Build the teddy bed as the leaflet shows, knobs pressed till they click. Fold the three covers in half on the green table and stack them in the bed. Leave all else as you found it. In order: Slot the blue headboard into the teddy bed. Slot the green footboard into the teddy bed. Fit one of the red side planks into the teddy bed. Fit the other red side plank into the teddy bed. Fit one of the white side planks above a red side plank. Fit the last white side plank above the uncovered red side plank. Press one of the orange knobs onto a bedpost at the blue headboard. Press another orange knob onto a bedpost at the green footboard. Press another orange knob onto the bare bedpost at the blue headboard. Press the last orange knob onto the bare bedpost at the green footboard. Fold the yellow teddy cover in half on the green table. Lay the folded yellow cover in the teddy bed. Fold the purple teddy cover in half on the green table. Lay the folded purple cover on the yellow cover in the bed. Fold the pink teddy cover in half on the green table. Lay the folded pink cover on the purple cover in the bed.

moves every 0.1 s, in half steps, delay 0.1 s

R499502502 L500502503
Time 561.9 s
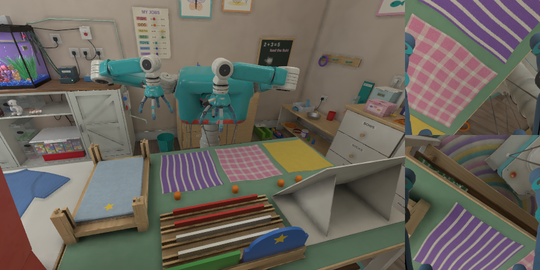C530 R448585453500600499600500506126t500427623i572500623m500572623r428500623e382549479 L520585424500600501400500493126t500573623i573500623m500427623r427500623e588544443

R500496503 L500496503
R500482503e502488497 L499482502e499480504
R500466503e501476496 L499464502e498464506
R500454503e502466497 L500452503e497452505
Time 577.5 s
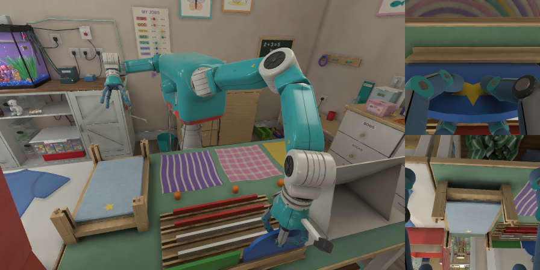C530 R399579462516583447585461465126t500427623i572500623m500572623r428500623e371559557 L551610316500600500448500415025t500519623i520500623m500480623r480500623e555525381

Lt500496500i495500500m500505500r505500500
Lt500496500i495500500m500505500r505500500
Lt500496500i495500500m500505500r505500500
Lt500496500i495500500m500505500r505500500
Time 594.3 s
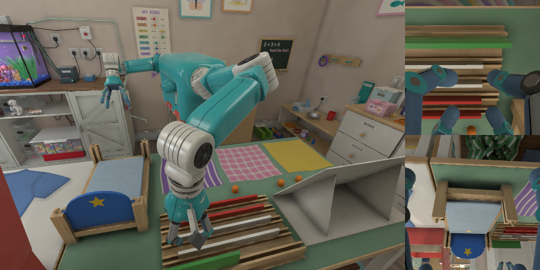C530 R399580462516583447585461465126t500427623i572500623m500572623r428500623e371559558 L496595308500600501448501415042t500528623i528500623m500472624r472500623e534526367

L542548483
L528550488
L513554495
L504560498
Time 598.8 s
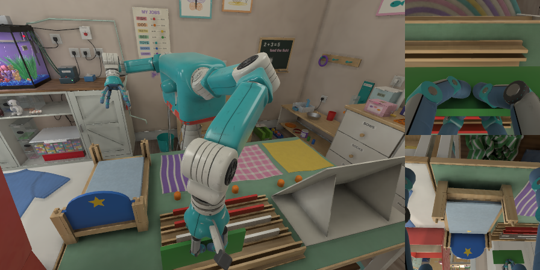C530 R399580462516583447585461465126t500427623i572500623m500572623r428500623e371558558 L504597305500600500448500415007t500510622i512500622m500490623r490500622e534527367

L491458537
L486460558e535468530
L480464577
L475470588
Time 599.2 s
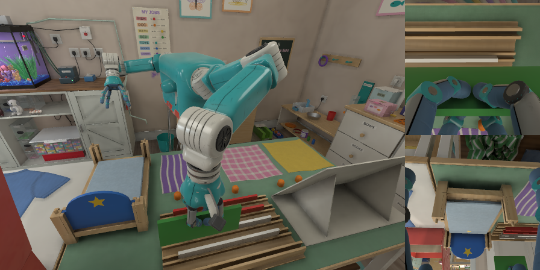C530 R399580462516583447585461465126t500427623i572500623m500572623r428500623e371558558 L501588315500600500448500415007t500510622i512500622m500490623r490500622e540521372

L471478592
L468482590
L468488580
L466492572t500469472i459499452r542499449
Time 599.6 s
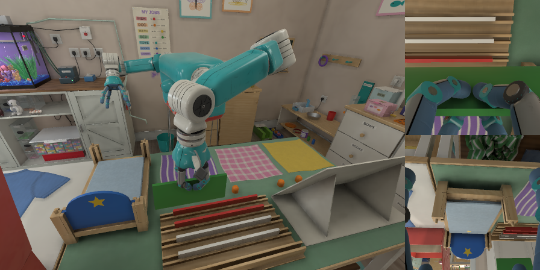C530 R399580462516583447585461465126t500427623i572500623m500572623r428500623e371558558 L494583334500600500448500415007t500510622i512500622m500490623r490500622e547514380

L462494564e507500505
L457496558
L448496556
L444496556
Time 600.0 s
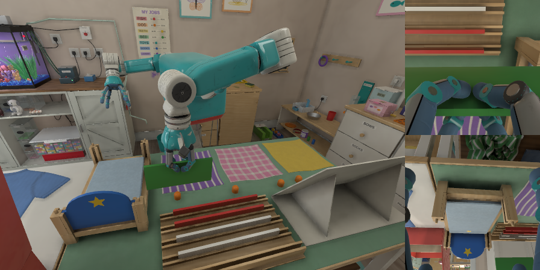C530 R399580462516583447585461465126t500427623i572500623m500572623r428500623e371558558 L485581348500600500448500415007t500510622i512500622m500490623r490500622e548513381

L440496553
L438498554
L436498553
L431498552
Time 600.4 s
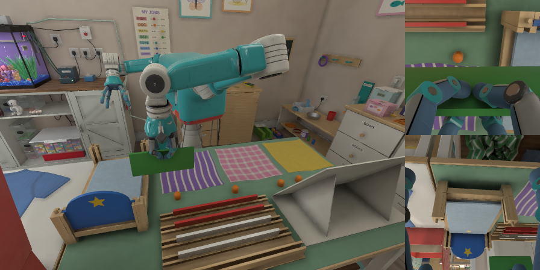C530 R399580462516583447585461465126t500427623i572500623m500572623r428500623e371558558 L472580359500600500448500415007t500510622i512500622m500490623r490500622e543516376

L431500552
L434500552
L436500553
L438500554
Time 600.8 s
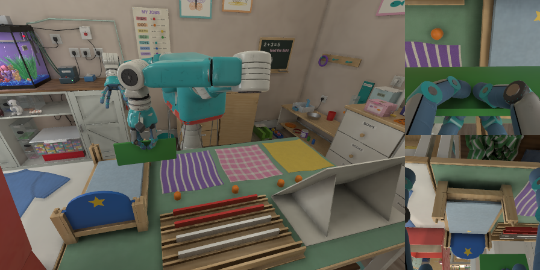C530 R399580462516583447585461465126t500427623i572500623m500572623r428500623e371558558 L457580371500600500448500415007t500510622i512500622m500490623r490500622e531524367

L437500558t500469473i459499452m499543445r542499449
L437500561500502500500i459499452r542499449e415530479
L436502567i459499452r542499448e407526486
L431502574i459499452r542499448e394526494
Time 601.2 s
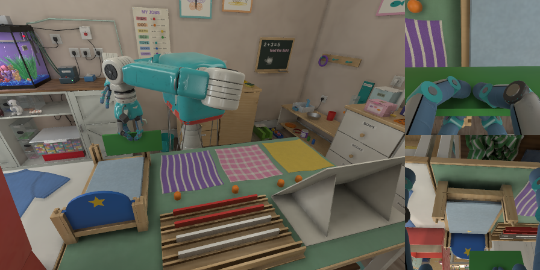C530 R399580462516583447585461465126t500427623i572500623m500572623r428500623e371558558 L443580384500600500447500415007t500510622i512500622m500490623r490500622e513532360

L430502575i459499452r542499448e391526502
L431502574499502502500i459499452r542499448e394518511
L435504572i459499452r542499448
L439504565i459499452m499543444r542499448
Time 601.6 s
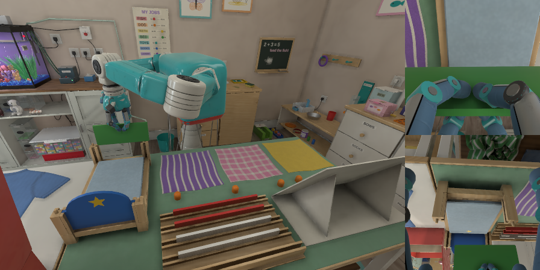C530 R399580462516583447585461465126t500427623i572500623m500572623r428500623e371558558 L427580400500600500446500416007t500510622i512500622m500490623r490500622e490538361

L450504553500502500500i459499452r542499448
L464506541t500469474i459499452r542499448
L480510525i459499452m499543444r542499448
L492516511i459499452m499543444r542499448
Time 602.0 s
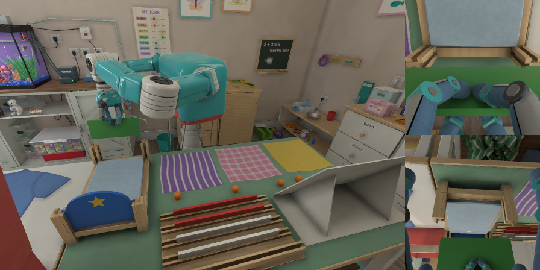C530 R399580462516583447585461465126t500427623i572500623m500572623r428500623e371558558 L417581410500600499446500416007t500510622i512500622m500490623r490500622e473540366

L499524504i459498452m499543444r542499448
L502530501i459498452m499543444r542499448
L502520501i459498452m499543444r542499448
L502508501i459498452m499543444r542499448
